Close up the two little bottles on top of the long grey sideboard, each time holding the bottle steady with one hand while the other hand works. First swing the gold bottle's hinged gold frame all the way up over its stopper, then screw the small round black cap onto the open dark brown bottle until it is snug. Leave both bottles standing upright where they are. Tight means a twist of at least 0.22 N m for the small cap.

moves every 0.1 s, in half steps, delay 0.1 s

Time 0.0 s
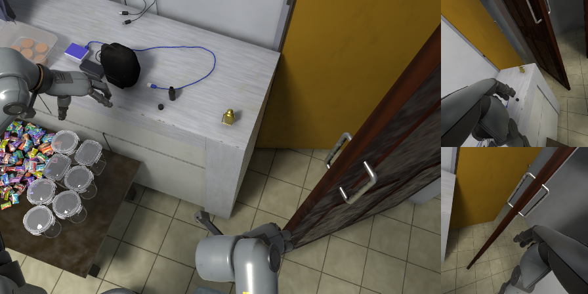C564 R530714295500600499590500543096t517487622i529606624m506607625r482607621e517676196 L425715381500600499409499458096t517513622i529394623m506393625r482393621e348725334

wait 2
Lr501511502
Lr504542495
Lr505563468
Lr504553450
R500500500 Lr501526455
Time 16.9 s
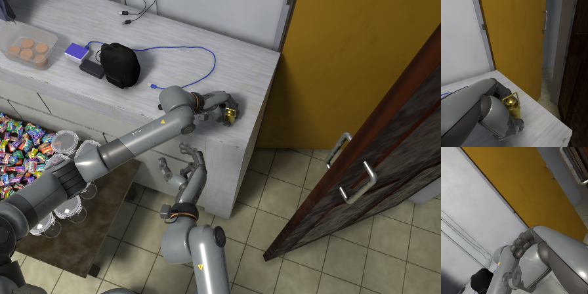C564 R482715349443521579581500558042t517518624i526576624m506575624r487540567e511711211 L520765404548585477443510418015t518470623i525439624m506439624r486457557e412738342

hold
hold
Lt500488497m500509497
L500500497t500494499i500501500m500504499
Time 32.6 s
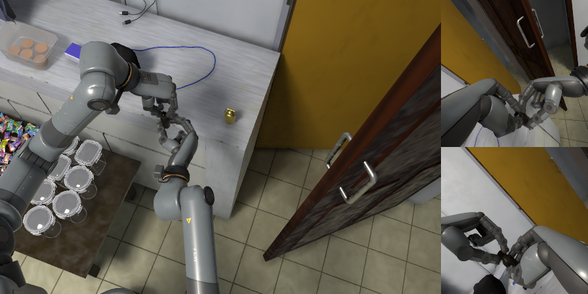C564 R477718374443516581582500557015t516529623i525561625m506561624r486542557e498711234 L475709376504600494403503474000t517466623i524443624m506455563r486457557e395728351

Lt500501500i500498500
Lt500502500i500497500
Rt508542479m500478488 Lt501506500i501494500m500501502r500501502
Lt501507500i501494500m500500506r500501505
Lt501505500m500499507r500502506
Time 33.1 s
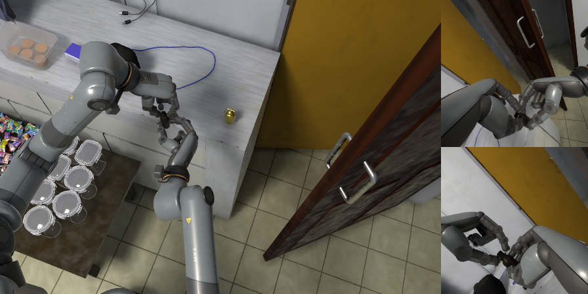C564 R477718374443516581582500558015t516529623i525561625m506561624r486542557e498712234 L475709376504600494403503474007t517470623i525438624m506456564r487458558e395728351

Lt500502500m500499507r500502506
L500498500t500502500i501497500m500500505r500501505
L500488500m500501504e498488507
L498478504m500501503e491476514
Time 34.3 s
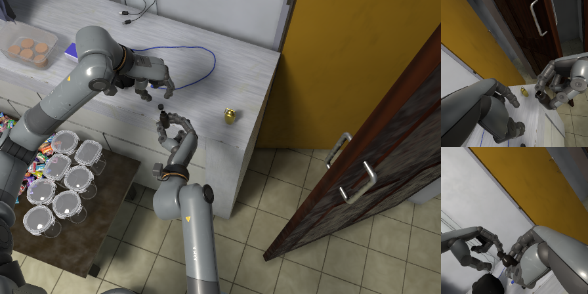C564 R477718374444519580582500557015t516529623i525561625m506561624r486542557e499708235 L469718394503600495406501465016t517476623i526431624m506456575r487460566e382724352

R499498498499500498500 L488592547504484502500
L488592547503484503500
Rt509542478i498476489 L491590548503484503500
L490592546503484503500
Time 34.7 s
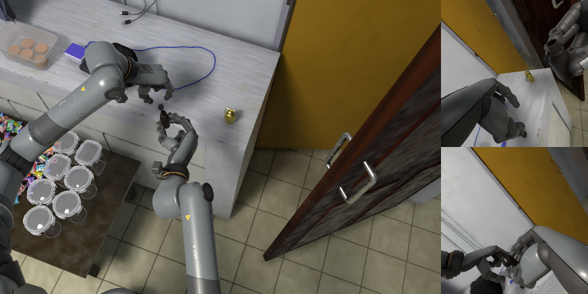C564 R477718374444521580582500557015t516529623i525561625m506560624r486542557e499708235 L467739405501600497411500454016t517476623i526431624m506456575r487460566e379730348

L490588546504484502500
Rm500480489 L490580540504486502500
L494558529503490500500
L497536518503494500500
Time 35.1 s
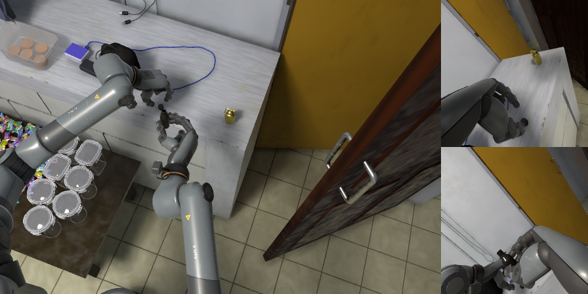C564 R477718374444521580582500557015t519529623i525561625m506559624r486542557e499708235 L465757415500600499417500444016t517476623i526431624m506456575r487460566e380734345

L499516508501496502500
hold
hold
Rt505542478m500481490
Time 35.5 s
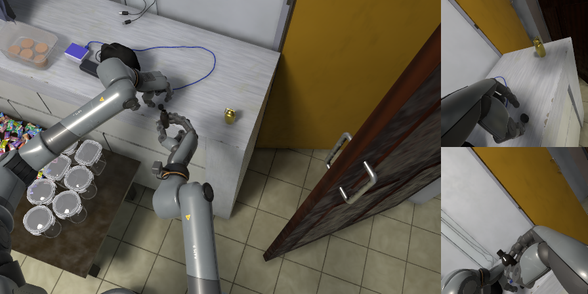C564 R477718374444521580582500557015t519529623i525561625m506559624r486542557e499708235 L465760416500600500418500442016t517476623i526431624m506456575r487460566e380734345

hold
Lt500499500i500501500
L499500498t500497500i500502500
L499502498t500492499i499506499m500500498r500500498
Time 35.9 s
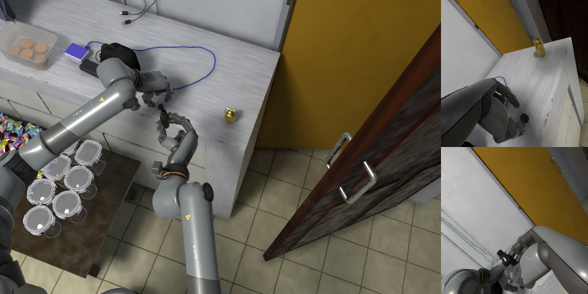C564 R477718374444521580582500557015t518529623i525561625m506559624r486542557e499708235 L464760416500600500418500442015t517476623i526431624m506456575r487460566e380734345

L500506497t500499500i500499500m500500501r500500501
L500508497t500502500i500499500m500500501r500500501
L499510496i500498501r500500501
L499510496
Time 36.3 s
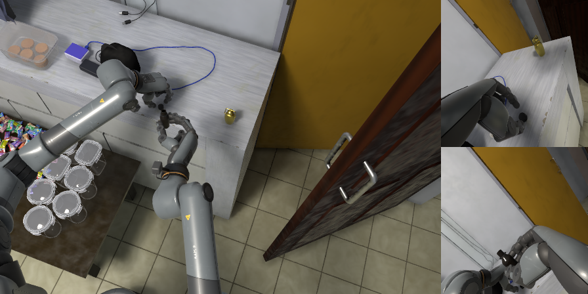C564 R477718374444521580582500557015t518529623i525561625m506559624r486542557e499708235 L464762416499600500418500442013t517474623i525432624m506456575r487460567e380735344

L500510497
L500510500
L500510500
Rt505542478 L500510500
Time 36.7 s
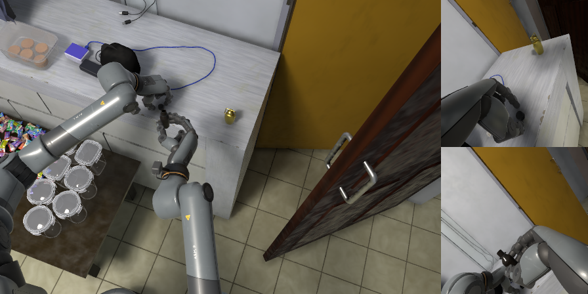C564 R477718374444521580582500557015t518529623i525561625m506559624r486542557e499708235 L464764416500600500418500442014t517475623i525432625m506456575r487460567e380735344

L501508502
L500508503
L501506504
L503506503
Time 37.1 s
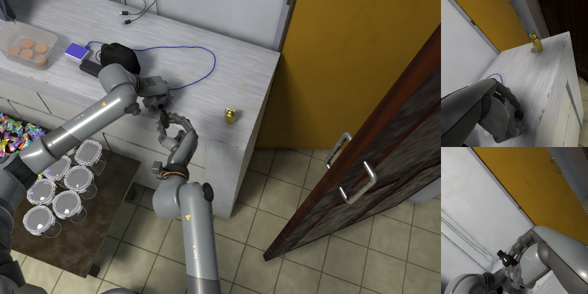C564 R477718374444521580582500557015t517529623i525561625m506560625r486542557e499708235 L464766416500600500418499442014t517475623i525432625m506456575r487460567e380736344

L503504503
L500500500i500499500
L499500498
Li500498500
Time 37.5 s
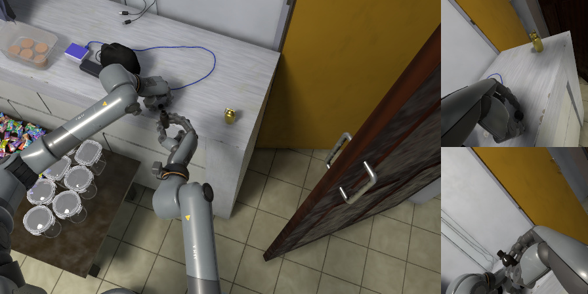C564 R477718374444521580582500557015t517529623i525561625m506560625r486542557e499708235 L465767416500600500418500442014t517475623i525433625m506456575r487460567e381736344

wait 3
Lt500499500
Lt500496500i500504500
hold
Lt500496500
Lt500497500i500504500
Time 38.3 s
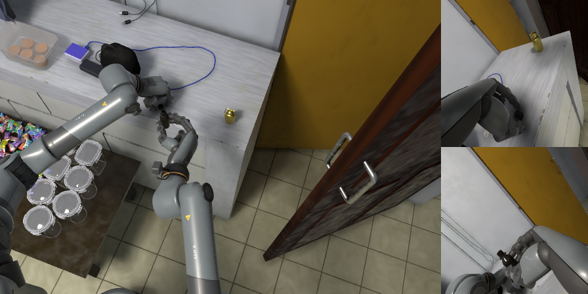C564 R477718374444521580582500557015t517529623i525561625m506560625r486542557e499708235 L465767416500600500418500442011t517473623i525434625m506456575r487460567e380736344

Lt500497500i500504500
Lt500497500i500504500
Lt500497500i500505500
Lt500497500i500505500
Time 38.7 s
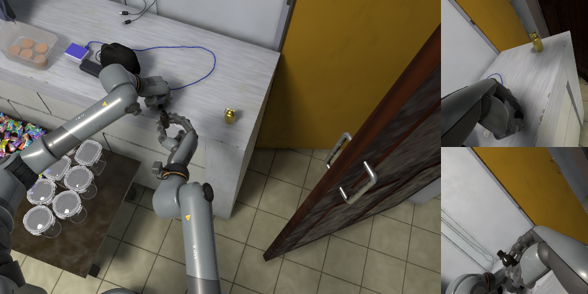C564 R477718374444521580582500557015t517529623i525561625m506560625r486542557e499708235 L465767416500600500418500442005t517469623i525438625m506456575r487460567e381736344

Lt500498500i500503499
Lt501493498i500507497m500500497r500500498
Lt501488496i499511495r500500497
Li499511496m500500497
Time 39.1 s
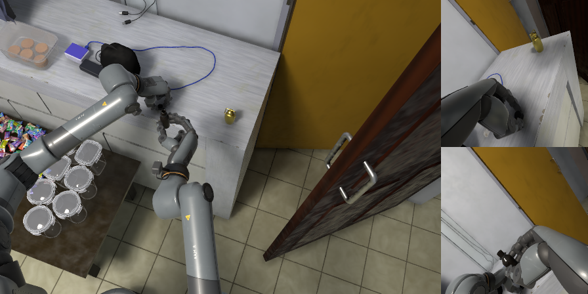C564 R477718374444521580582500557015t517529623i525561625m506560625r486542557e499708235 L465767416500600500418500442003t516468623i525440624m506456573r487460565e380736344

Lt502487496i499512496m500500497r500500497
Lt503488497m500500497r500500497
Lm500500497
Rt505542479m500480489 Lm500500497r500500497
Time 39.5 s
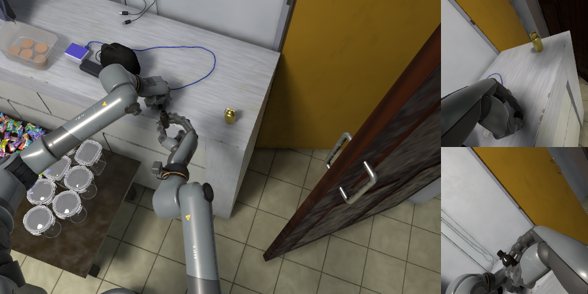C564 R477718374444521580582500557015t517529623i525561625m506560625r486542557e499708235 L465767416500600500418500442002t515467623i525440624m506456570r487460562e380736344

hold
L500494500m500500497r500500497
L499484498
L502464493t504488497m500500497r500499498
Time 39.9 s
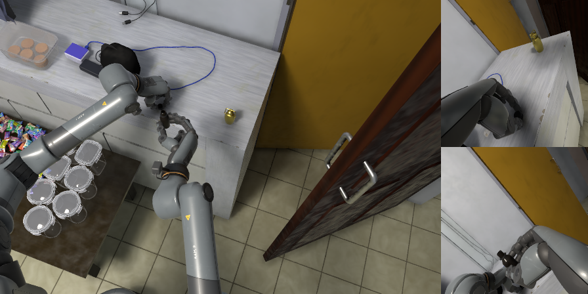C564 R477718374444521580582500557015t516529623i525561625m506560625r486542557e499708235 L464765416500600500418500442002t515467623i525440624m506456566r487460559e380735344

L504446486498500501500
L507428475494500502500
L509416465491500505500t504488496m500499499r500499499
L510410460491500508500
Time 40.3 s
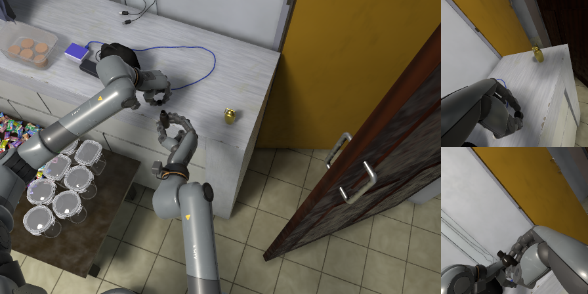C564 R477718374444521580582500557015t516529623i525561625m506560625r486542557e499708235 L466750411498600497419496442003t516467623i525440625m506456564r487459557e381731347

L511408458491498508500
L510408460491498508500
L510408460491500508500
L511408458489500509500
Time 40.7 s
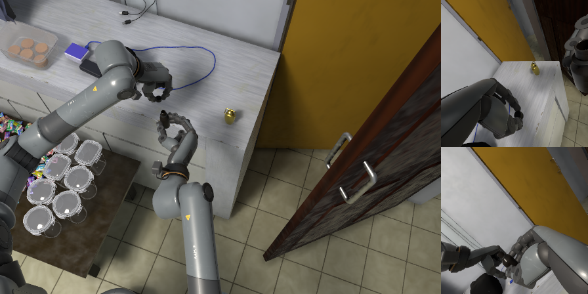C564 R477718374444521580582500557015t516529623i525561625m506560625r486542557e499708235 L468730402492599491420488442003t516467623i525440625m506455564r487458557e386724353

L511408458489500509500e526448530
L511408458491500508500e508426533
L511408458492498507500e492404534
L514418456492498507500e491404526
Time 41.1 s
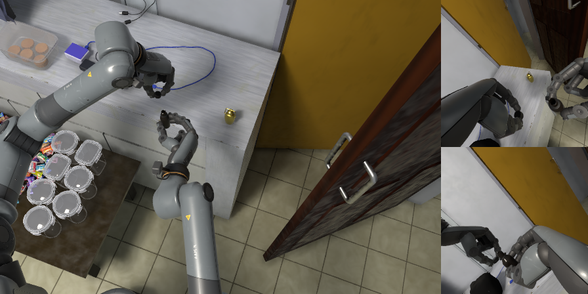C564 R477718374444521580582500557015t516529623i525561625m506560625r486542557e499708235 L470710393485598484421479442003t516467623i525440625m506455564r487458557e388708360

L516434451491500505500e493418517
L520458450e489432509
L525480449e484446503
L521494457e487464501
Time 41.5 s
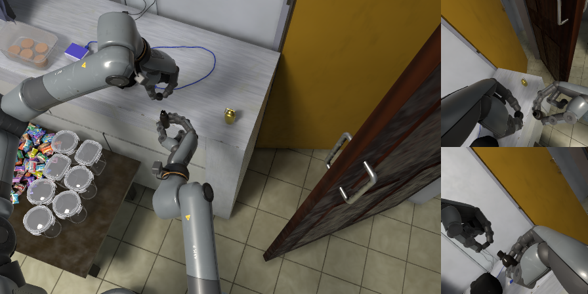C564 R477718374444521580582500557015t516529623i525561625m506560625r486542557e499708235 L473701383482597481422475443003t516467623i525440625m506455564r487458557e387695362

L515500471e496476501
L507502486e497492500
hold
hold
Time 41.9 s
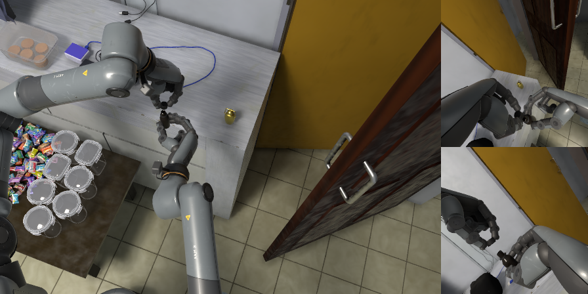C564 R477718374444521580582500557015t516529623i525561625m506560625r486542557e499707235 L476700378483597480422475443003t516467623i525440625m506455564r487458557e385690362

hold
L500504500
Rt507542479 L500510500499500498500
L499516498
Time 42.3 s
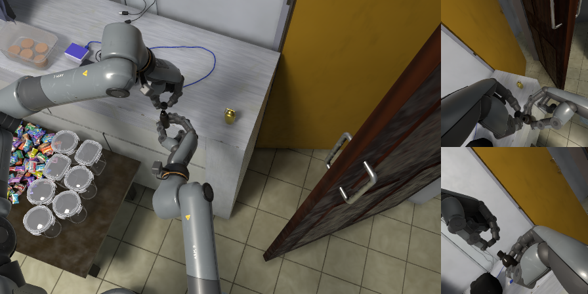C564 R477718374444521580582500557015t516529623i525561625m506560625r486542557e499708235 L476701378483597480422475443003t516467623i525440625m506455564r487458557e385690362

L497520500500498497500
L498518501500498497500
L499512498
L497508497
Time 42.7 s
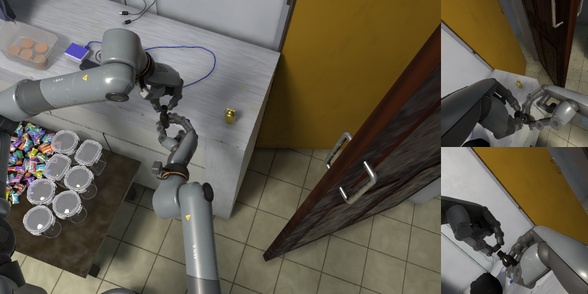C564 R477718374444521580582500557015t517529623i525561625m506560625r486542557e499708235 L475705378485597480422476443003t516467623i525440625m506455564r487458557e383693362

L497506497
L497504497
L496502495502500496500
L496500495506500492500
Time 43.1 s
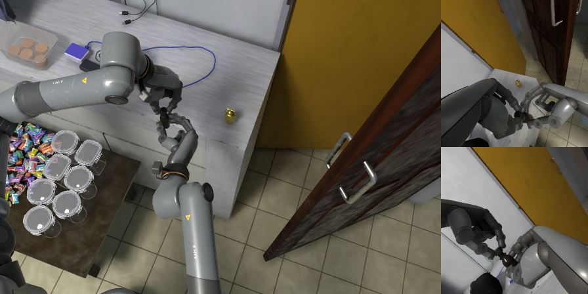C564 R477718374444521580582500557015t517529623i525561625m506560625r486542557e499708235 L475706377486597480421477442003t516467623i525440625m506455564r487458557e381694361

L495500497509498489500
L495500497512498484500
L495500497514498482500
L496500495511498485500
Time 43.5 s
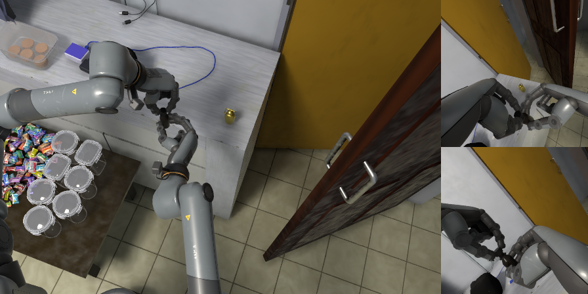C564 R477718374444521580582500558015t516529623i525561625m506560625r486542557e499708235 L474706377496599487420489440003t517467623i525440625m506455564r487458557e377697360

L497502497509500489500
L499502498506500495500
hold
hold
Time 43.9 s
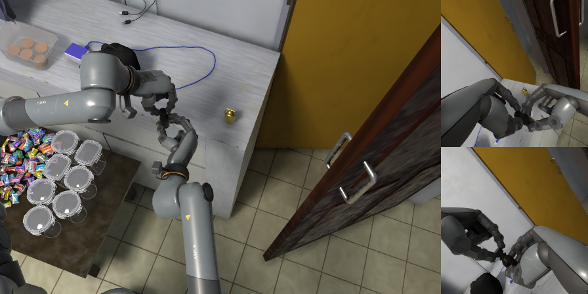C564 R477718374444521580582500557015t516529623i525561625m506560625r486542557e499708235 L474707377503600493420498440003t517467623i525440625m506455564r487458557e373702358

L500502500500538497500
L503502500503574495500t504488496i499514495r500499500
L501502502503588495500
L503502500503590495500
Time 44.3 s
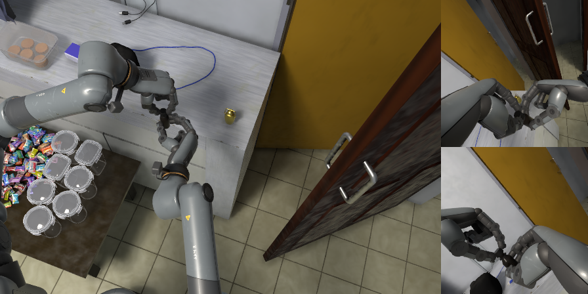C564 R477718374444521580582500557015t516529623i525561625m506560625r486542557e499708235 L474707377503600493402501480003t518467623i525440625m506455564r486457557e375706358

Rt508542478 L504500499503590495500
L503500497503588495500
L503502497503590495500
L503502497503590495500
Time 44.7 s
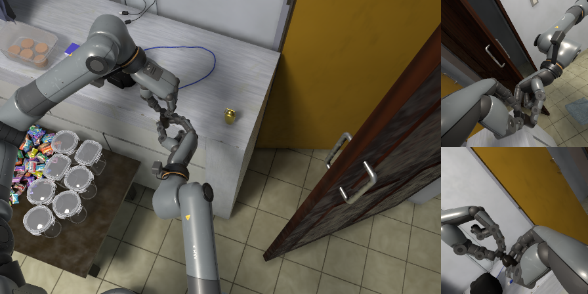C564 R477718374444521580582500557015t517529623i525561625m506560625r486542557e499708235 L475707377503600493407505537003t518467623i525440625m506455564r486457557e382706360

L503502497503590495500e556458515
L502502496503582495500e542442514
L499500498502552496500
L499500498
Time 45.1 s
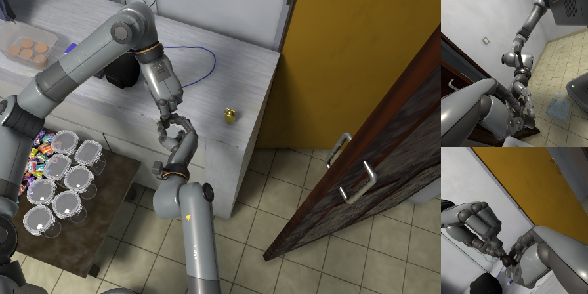C564 R477718374444521580582500557015t517529623i525561625m506560625r486542557e499708235 L476707376503600493449508586003t518468623i525441625m506455564r486457557e396697363

Le494494500
Lt502486496
hold
Lt501490497i499510496
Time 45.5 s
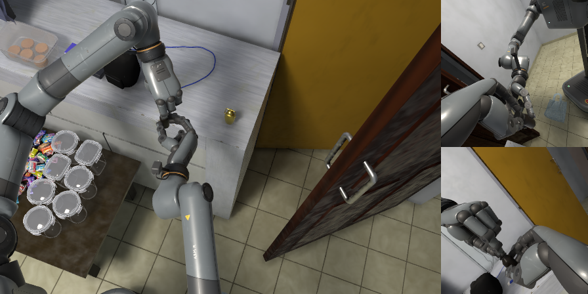C564 R477718374444521580582500557015t517529623i525561625m506560625r486542557e499708235 L475707376503600493450508586003t517468623i525441625m506455564r486457557e396696363

Lt501497499i500503499
Lt501501500i500499500
Lt501501500
Lt501501500i500498500
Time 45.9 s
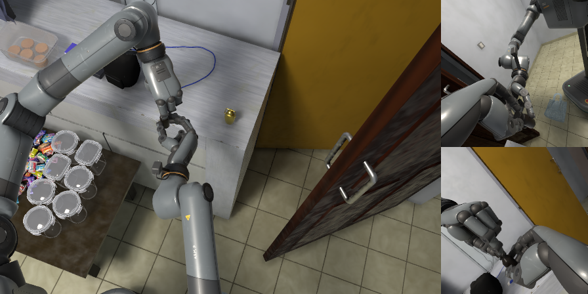C564 R477718374444521580582500558015t517529623i525561625m506560625r486542557e499708235 L475707376503600493450508586006t517470623i525439625m506455564r486457557e395696363

Lt500502500i500498500
Lt500503500i500496500
Lt500503500
hold
